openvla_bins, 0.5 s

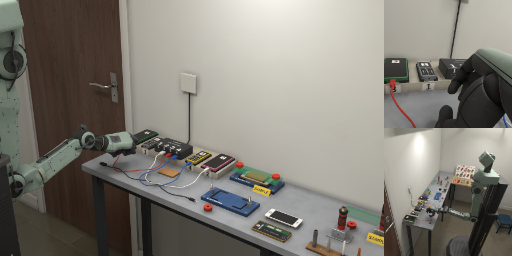R -279 98 2012, 11 52 85, 90 -42 14, 12, tips 22 34 129, 23 78 131, 8 52 90, -13 48 80. Base. Camera 1728, 0 -92 -38

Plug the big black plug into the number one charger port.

102 138 130 110 59 126 27 128 128 128 128 128 128 128 128 128 128 128 128 128 128 128
